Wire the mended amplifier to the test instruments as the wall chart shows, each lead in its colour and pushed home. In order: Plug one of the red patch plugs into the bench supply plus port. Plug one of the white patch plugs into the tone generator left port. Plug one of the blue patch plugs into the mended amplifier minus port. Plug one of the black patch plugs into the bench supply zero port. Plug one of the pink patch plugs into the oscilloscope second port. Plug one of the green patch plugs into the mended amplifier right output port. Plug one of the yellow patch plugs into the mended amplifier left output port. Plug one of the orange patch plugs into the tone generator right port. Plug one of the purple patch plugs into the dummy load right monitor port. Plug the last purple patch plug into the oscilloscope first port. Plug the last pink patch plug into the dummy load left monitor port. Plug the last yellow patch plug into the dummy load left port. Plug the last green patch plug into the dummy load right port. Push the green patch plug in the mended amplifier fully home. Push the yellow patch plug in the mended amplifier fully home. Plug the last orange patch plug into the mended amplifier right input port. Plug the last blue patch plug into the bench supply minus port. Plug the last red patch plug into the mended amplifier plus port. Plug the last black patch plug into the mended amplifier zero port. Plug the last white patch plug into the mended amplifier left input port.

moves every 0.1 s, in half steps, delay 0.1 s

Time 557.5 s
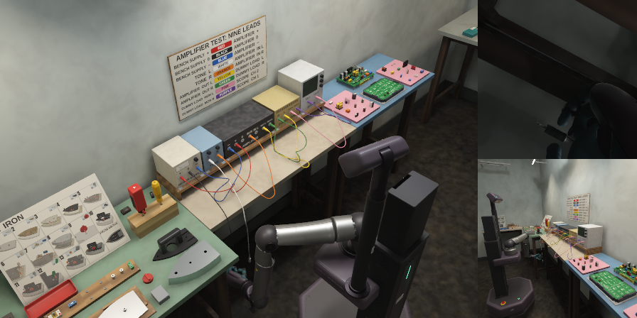C541 R471917543504523597400498505011t517528606i518564607m507544573r490540566l479539559e509816504

R502498500t500502499i500498499r500500499l500500499
Rt500504501i500496501r500501500l500501500
Rt500504500
Rt500504500i500496500r500500501l500500501
Rt500503500i501495500
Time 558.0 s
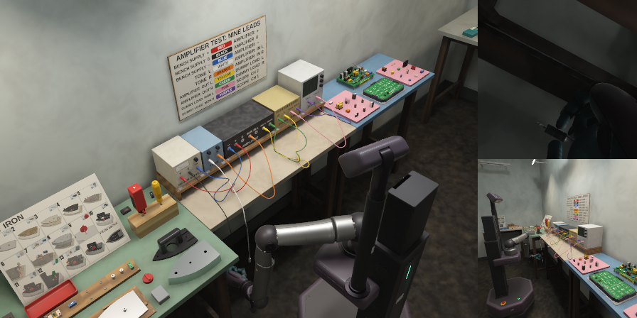C541 R471917543504523597400498505006t517532606i518561608m507544574r490541566l479540559e509816504

Ri501495500
Rt500502500i501495500
Rt500499500i500499499
Rt500502498i500497497m500500499r500500499l501500499
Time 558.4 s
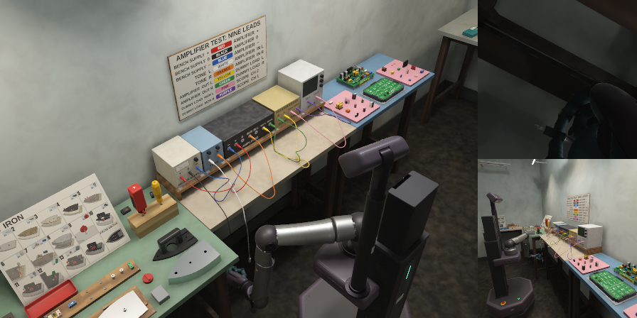C541 R471917543504523597400498505001t517534607i519556609m507544574r490540566l478539560e509816504

Rt501506496i501494496m500500497r500500497l501500497
Rt501508496i501493496
Rm500500497r500500497l501500497
Rt501507497i501492497m500500497r500500497l501500497
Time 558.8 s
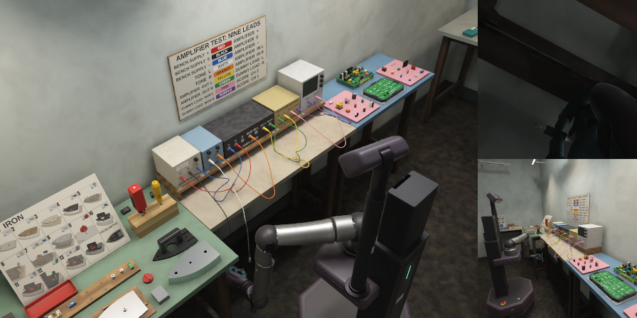C541 R471917543504523597400498505000t517535605i519555607m507544571r490540563l479539557e509816504

Rm500500497r500500497
Rm500500497r500500497l500500498
Rt501508497m500500497r500500497l500500498
hold
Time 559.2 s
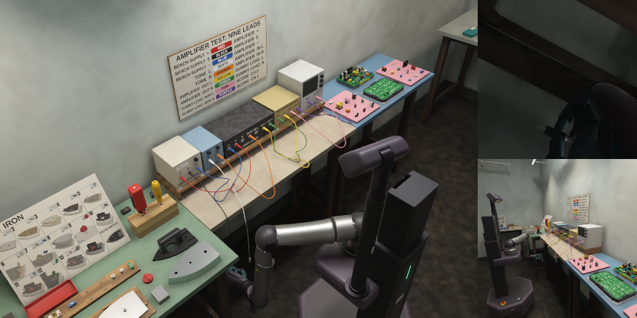C541 R471917543504523597400498505000t517535606i519555608m507544567r491540560l479539554e509816504

R504498498498502502500t501507497m500500497r499501498l500501498
R513494488487508506500i502493496m500500497
R525490477473514510500t501506497
R534486469461520513500i501494496m500501499r500501499l500501499
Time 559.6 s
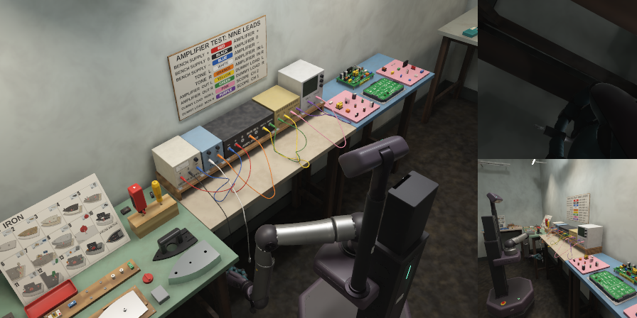C541 R472917541507528596400496508000t517535606i520555608m507544563r490540558l479540552e509814505

R540484465457522514500
R542484464455524514500i500494497r500501499l500501499
R542482464455524514500t501505498r500501499
R542474468453524514500r500502499
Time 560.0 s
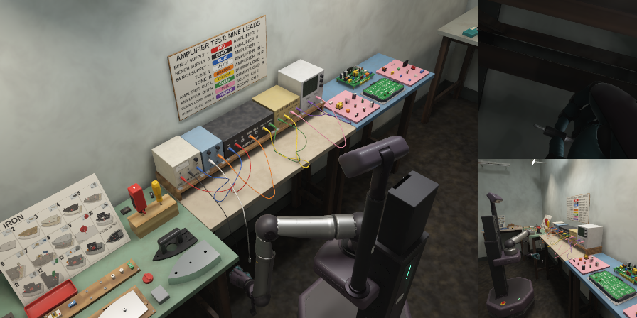C541 R479916535515550585403493521000t518535606i519555608m507545563r490542556l478541551e509804510

R541462474453524514500
R540446483454524516500
R539432489456524516500e538398572
R540418495455524514500e551390578
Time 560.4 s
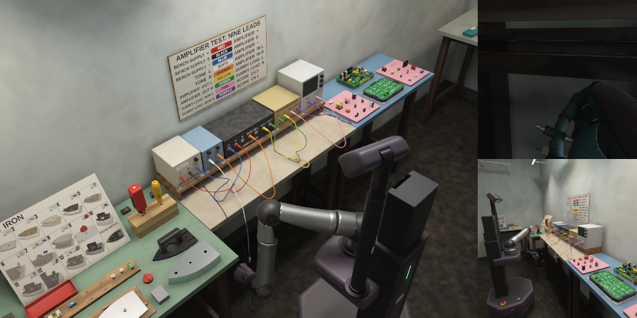C541 R484911532519569570406492533000t518535606i519555608m507545563r490543556l478541551e512795516

R538408501455524514500
R539402503453524514500
R537398505455524514500
R535392506457522514500
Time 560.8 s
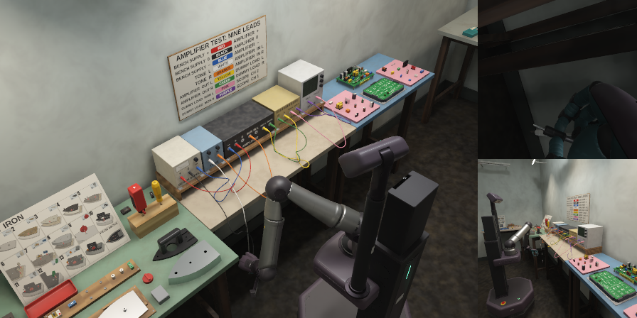C541 R490898531521585548412495547000t518535606i519555608m507545563r490543556l478541551e520777528

R533386508461522513500
R529374508465518511500
R525364509469516510500e648384523
R521356507471514508500e660390507
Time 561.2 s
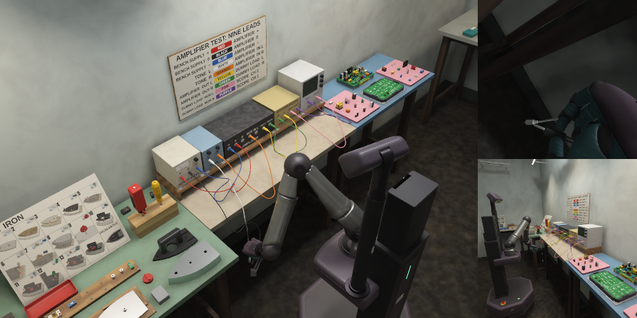C541 R495877531518595525418501558000t518535606i519555608m507545563r490543556l478541551e544752537

R519352510473514508500e666402488
R517350510473514508500e669412468
R517348508473514508500e669426448
R517346510475514507500e662440428
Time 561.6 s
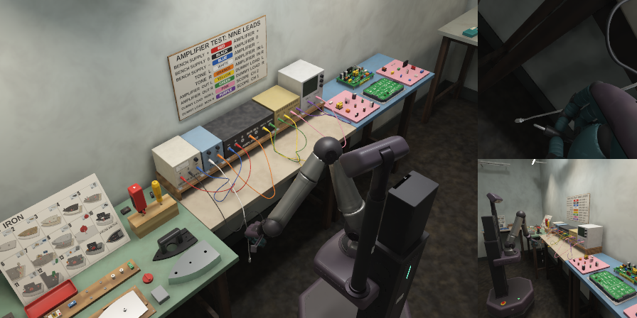C541 R498858532516598511423506563000t518535606i519555608m507545563r490543556l478541551e563741536

R515348510475514509500
R516352512475516509500
R514356514475520509500
R511364521475524509500
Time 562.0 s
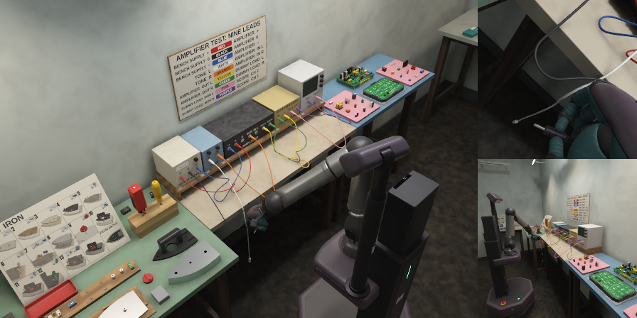C541 R500834533512599497428511569000t518535606i519555608m507545563r490543556l478541551e588732524

R509370525475530509500
R508378531475538509500
R509382535477542507500
R509386539477546507500
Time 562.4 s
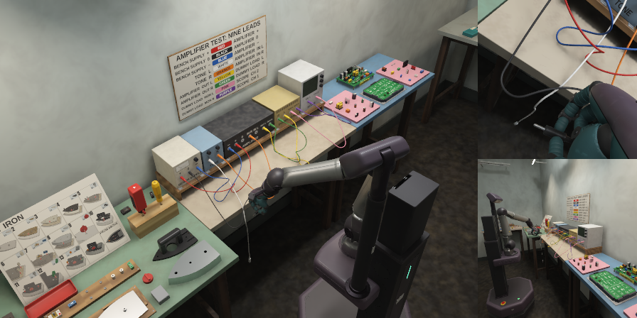C541 R501812538504598481442518580000t518535606i519555608m507545563r490543556l478541551e600732506

R509390541477546507500
R510394543479548507500
R510402547479548507500
R511416551481550507500
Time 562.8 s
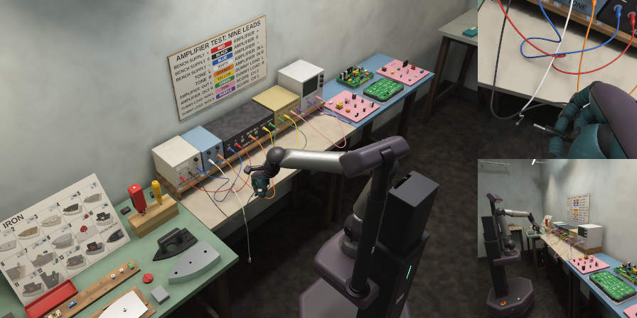C541 R502797543495596471460525588000t518535606i519555608m507545563r490543556l478541551e601732504

R514434561482550504500
R515452567486550504500
R516468573488552502500
R514480577490552501500
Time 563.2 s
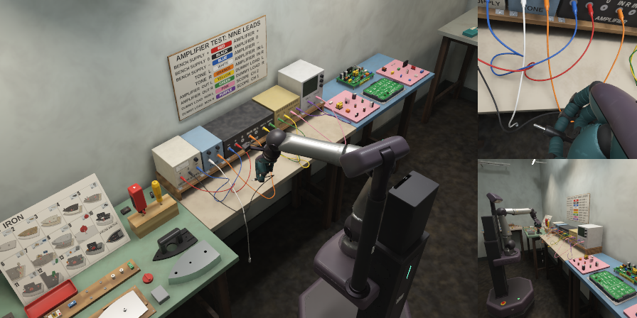C541 R503787552484592465484533593000t518535606i519555608m507545563r490543556l478541551e599732506

R514486579490552501500
R514488579490552501500
R516488579490552501500
R516488577492552501500
